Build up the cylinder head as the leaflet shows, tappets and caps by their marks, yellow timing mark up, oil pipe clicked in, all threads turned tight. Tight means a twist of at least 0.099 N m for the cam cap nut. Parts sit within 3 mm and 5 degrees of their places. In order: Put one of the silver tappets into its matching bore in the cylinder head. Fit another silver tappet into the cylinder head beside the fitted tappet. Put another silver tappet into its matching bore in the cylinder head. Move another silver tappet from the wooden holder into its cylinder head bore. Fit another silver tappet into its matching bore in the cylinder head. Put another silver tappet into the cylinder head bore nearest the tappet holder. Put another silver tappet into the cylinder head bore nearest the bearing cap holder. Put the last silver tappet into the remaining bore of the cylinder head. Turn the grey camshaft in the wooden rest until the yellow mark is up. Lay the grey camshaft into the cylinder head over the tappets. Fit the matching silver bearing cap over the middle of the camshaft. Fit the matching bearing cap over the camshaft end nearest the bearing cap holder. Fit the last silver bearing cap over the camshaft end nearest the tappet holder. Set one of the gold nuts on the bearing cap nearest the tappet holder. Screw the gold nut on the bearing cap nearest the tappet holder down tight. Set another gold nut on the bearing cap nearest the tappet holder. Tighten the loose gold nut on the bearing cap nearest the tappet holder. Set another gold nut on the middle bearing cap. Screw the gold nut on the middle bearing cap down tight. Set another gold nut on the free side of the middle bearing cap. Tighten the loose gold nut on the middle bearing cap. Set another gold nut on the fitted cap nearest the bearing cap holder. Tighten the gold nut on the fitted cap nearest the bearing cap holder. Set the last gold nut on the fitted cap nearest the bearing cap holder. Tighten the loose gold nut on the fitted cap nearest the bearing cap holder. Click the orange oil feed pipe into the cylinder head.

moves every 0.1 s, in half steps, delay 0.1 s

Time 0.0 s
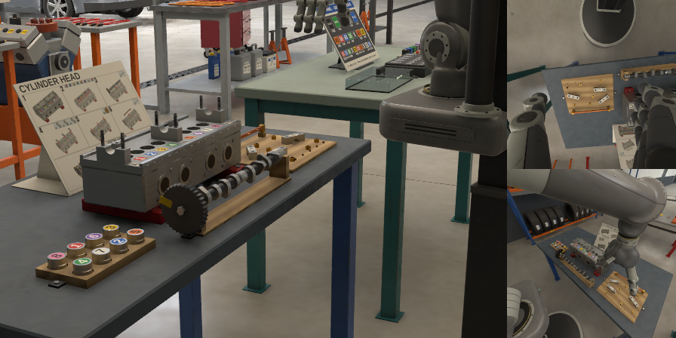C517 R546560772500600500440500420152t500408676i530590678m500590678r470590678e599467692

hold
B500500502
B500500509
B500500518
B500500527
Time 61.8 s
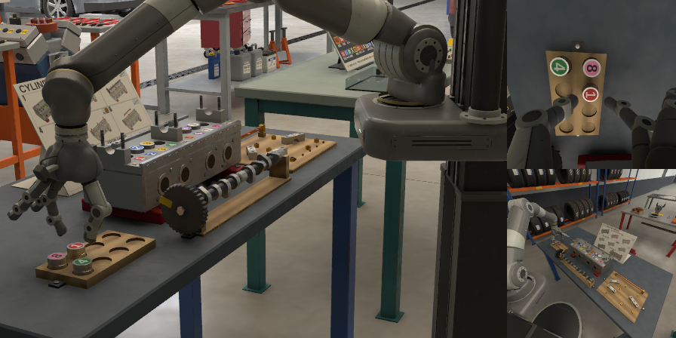C517 R411638605495600502412495546046t500464676i530624657m500533678r470623659e498520624

hold
hold
R500516502
R500532502
R500536500
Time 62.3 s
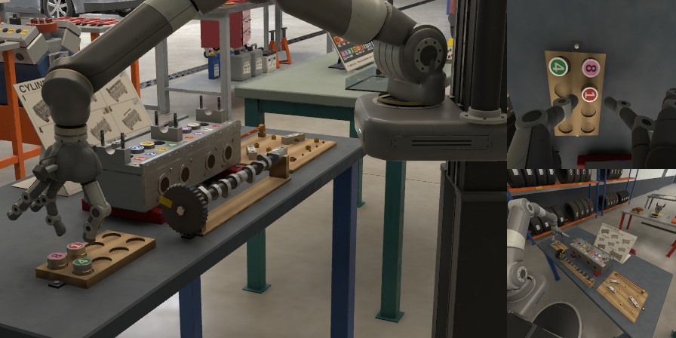C517 R411639605495600502412495546046t500464676i530624657m500533678r470623659e498521624

R498530500
R500516502
hold
R500498500
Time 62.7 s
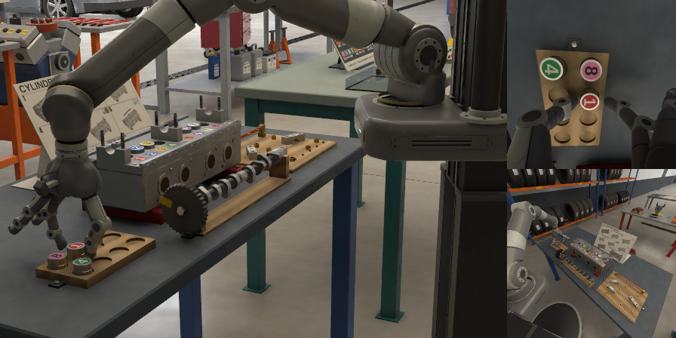C517 R411646606495600502412495546046t500464676i530624657m500533678r470623659e496525624

hold
Rt500505500m500495500
Rt500508500m500493500
Rt500510497i500499501m500485496r500500499
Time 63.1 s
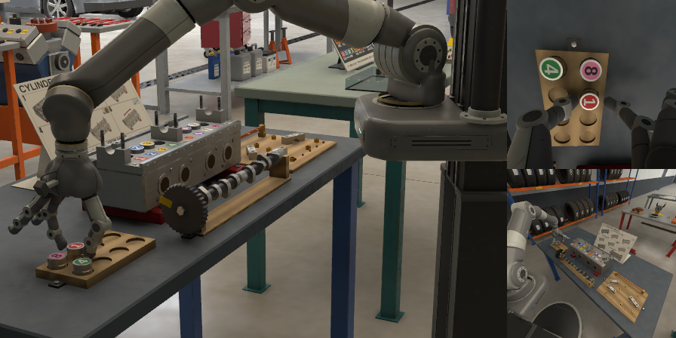C517 R411645606495600502412495546042t500466676i530624657m500531678r470623659e496525624

Rt500503500i500500499m500497500r500502498
R500500500t500503499m500497499r500502498
Rt500517495i500498501m500476492r500501499
Rt500531487i500497503m500457478r500497502
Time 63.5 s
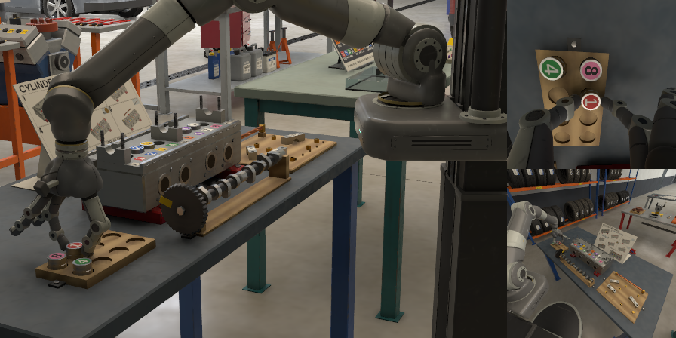C517 R411645606495600502412495546032t500470676i530621661m500526677r470621660e496525624

Rt500537482i500495504m500449469r500494505
R500496500i500494504r500493505
R500478502t500536483i500493505m500449469r500495504
R501454506i500492505r500495503
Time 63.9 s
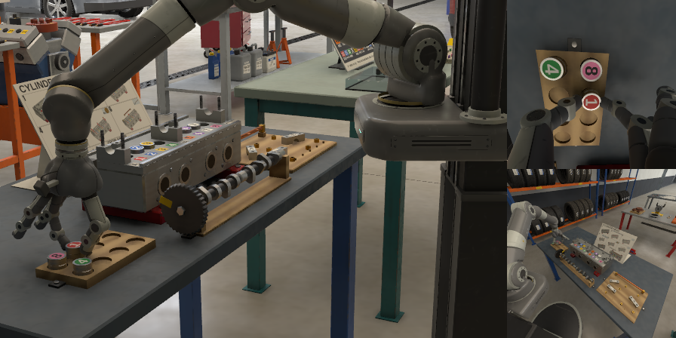C517 R411645605495600502412495546027t500473675i530613666m500524677r470613667e496525624

R507436527i500492505r500494504
R510426551i500492505
R514424574i500493504r500495503
R519426587
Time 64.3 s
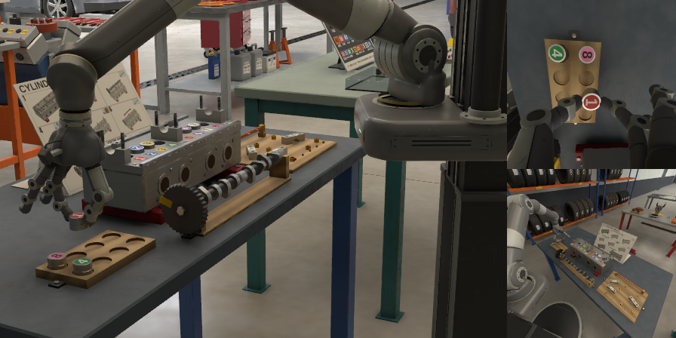C517 R412630613495600502412494546027t500473675i530604672m500524677r470607671e500515627

R520428591i500496502
R518428591i500496502r500497501
R518428591
R518428591i500497501r500497502
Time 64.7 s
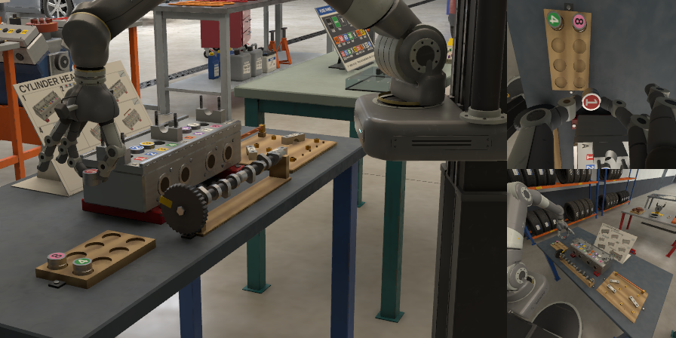C517 R417612636495600502412494546027t500473675i530599675m500524677r470602673e509498640

R518426591r500495502
R518428591i500498501
R520434591i500497501r500498501
R520446593r500497501
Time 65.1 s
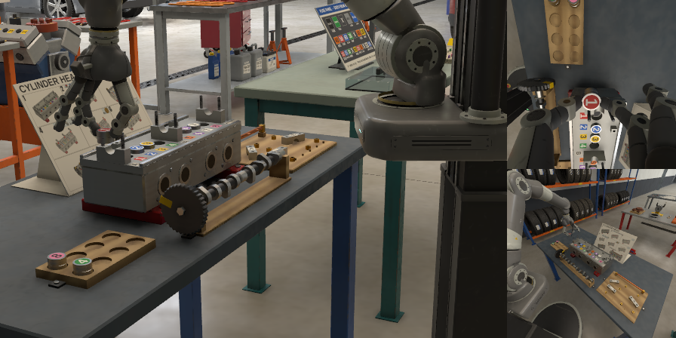C517 R421598654495600502412494546027t500473675i530597676m500524677r470597675e514491647

R520490595502500498500
R516538588
R511570562
R506580533
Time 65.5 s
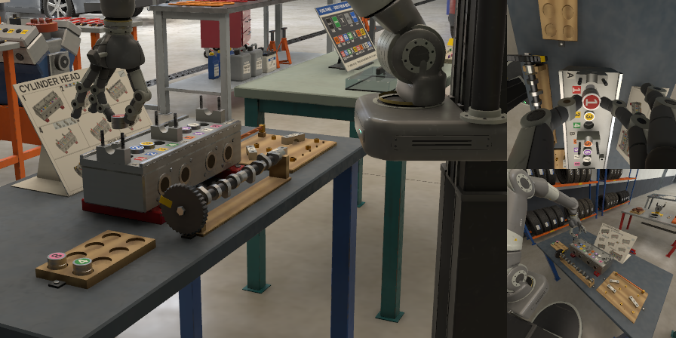C517 R425599674495600502412495546027t500473675i530594676m500524677r470594676e517488655

R503566512
R502546502
R502522500
hold
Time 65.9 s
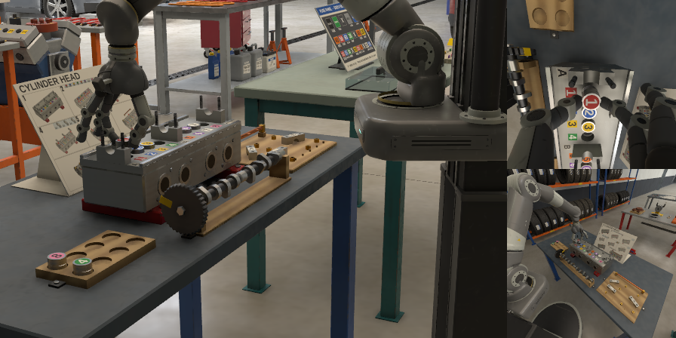C517 R426612677496600503411495546027t500473675i530594676m500524677r470594676e512493657

hold
hold
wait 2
R500504500500500504500
R502510500499500506500
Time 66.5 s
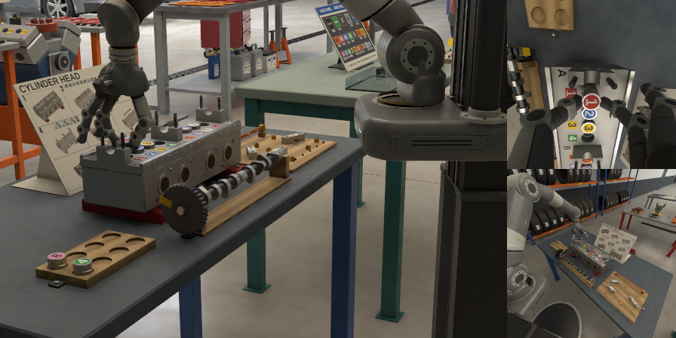C517 R426612676495600503411495546027t500473675i530594676m500524677r470594676e512493657

R502510500
R500510500
R500514500
R502512500
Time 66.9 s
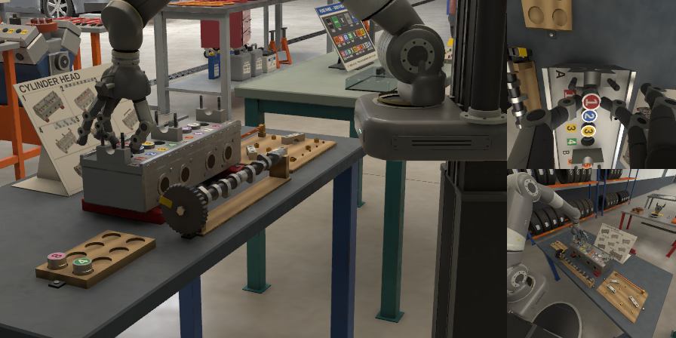C517 R426615676493600502412493546027t500473675i530594676m500524677r470594676e512493657

R500506500
hold
R500500500
hold
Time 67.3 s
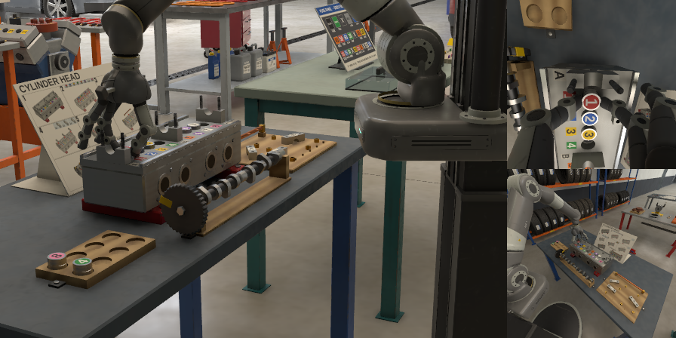C517 R426617676493600502412493546027t500473675i530594676m500524677r470594676e511493657

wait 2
Rt500519494m500471488
Rt500501500m500499500
Rt500499500m500501500
Rt500498500m500502500
Rt500497500m500502500
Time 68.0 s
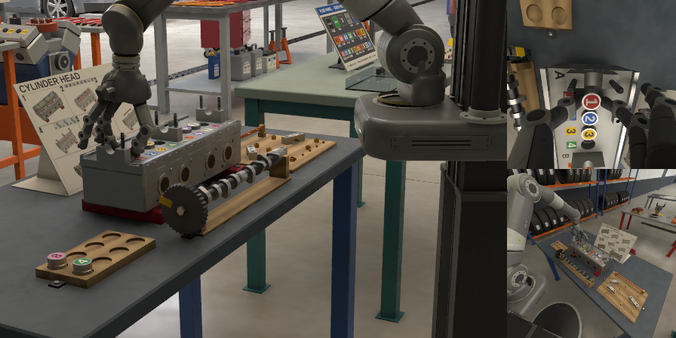C517 R426616676493600502412493546032t500471675i530594676m500526678r470594676e511493657

Rt500494500i500509496m500505500r500509496
Rt500493500i500517491m500506500r500517491
Rt500492500i500520488r500520488
Rt500493500i500516490r500516489
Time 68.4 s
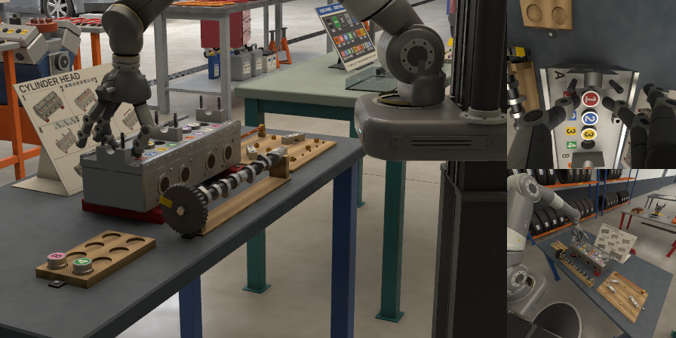C517 R426616676493600502412493546040t500467675i530601673m500530678r470602673e511493657

R500500500t500495501i500514490r500515489
Rt500496501i500511492
Rt500498501i500507494r500507495
R500498500
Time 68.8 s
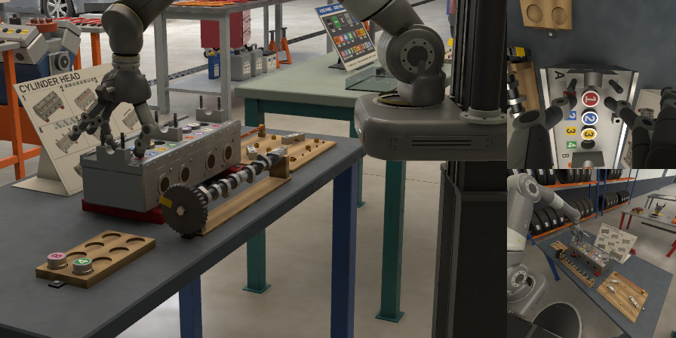C517 R426616676493600502412493546048t500461676i530621660m500533678r470622659e512493657

Ri500501498r500501499
R500486500t500502500i500504496
R500462500t500504500i500503497r500502498
R499436492i500503497
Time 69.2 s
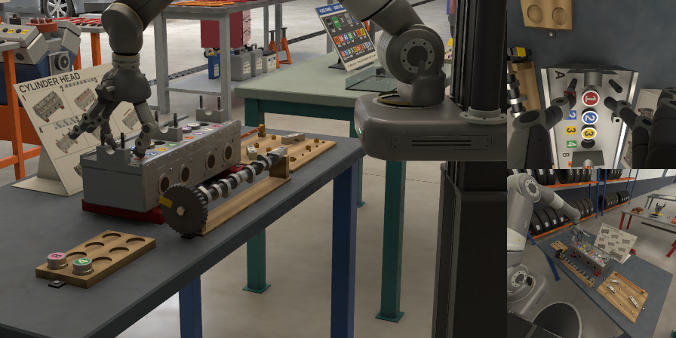C517 R426615676493600502412493546049t500460676i530620661m500533678r470623659e512493657

R494414477500496500500i500503497
R487418452500492500500i500503497r500503497
R480448423500488498500i500503497
R474492405500486498500
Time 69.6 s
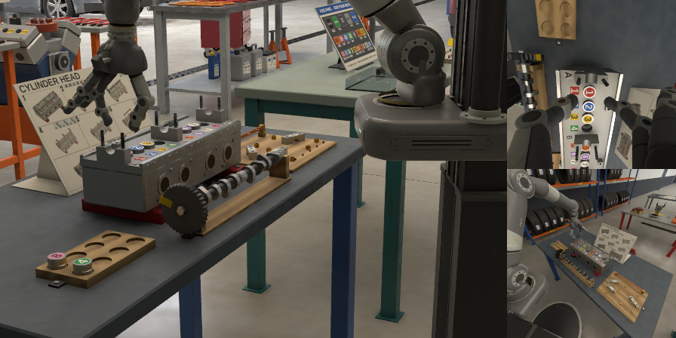C517 R424598671492600502410492544046t500464676i530619662m500533678r470622659e518487655

R471532396500484498500i500503497
R475554397500484498500i500507494
R475558399500484500500
R473556398500484500500
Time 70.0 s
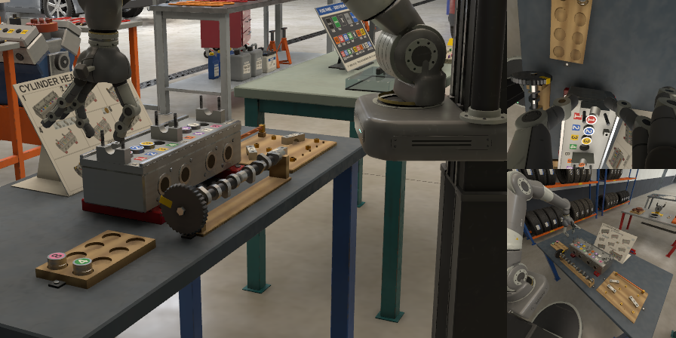C517 R419603649494600502406494533046t500464676i530618663m500533678r470622659e513492648

R475556401500484500500i500503497
R475558399500484500500
R475556399498484500500
R473556398498484500500
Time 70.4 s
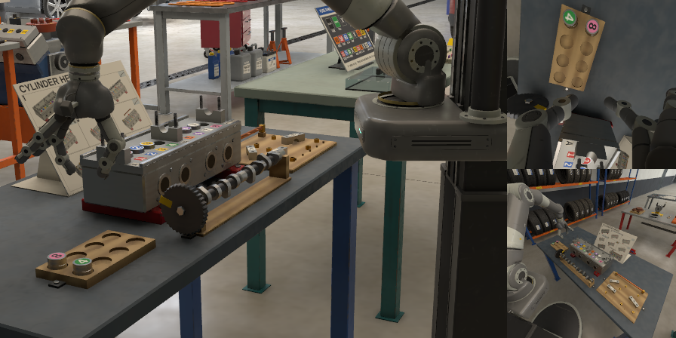C517 R413616626495600501402494521046t500464676i530624658m500533678r470622659e505503638

R473556398500484502500
R477556403500484502500
R478552409500486500500
R481548434500490500500
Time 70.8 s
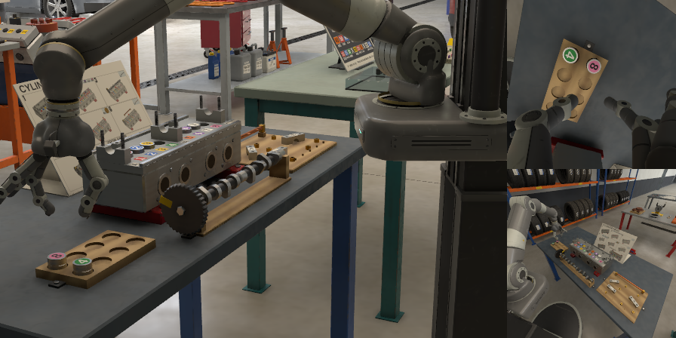C517 R407628603495600501400495508046t500464676i530624657m500533678r470622659e498519628

R488544462500494502500
R496530485
R500510498498498502500
hold
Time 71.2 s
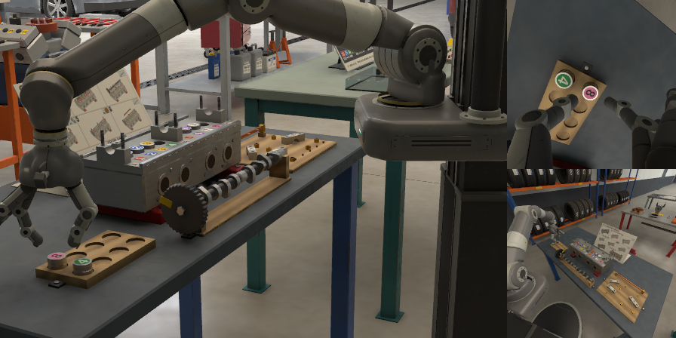C517 R405638593495600501400495503046t500464676i530624657m500533678r470622659e494531623

R500498502
hold
hold
R500516500
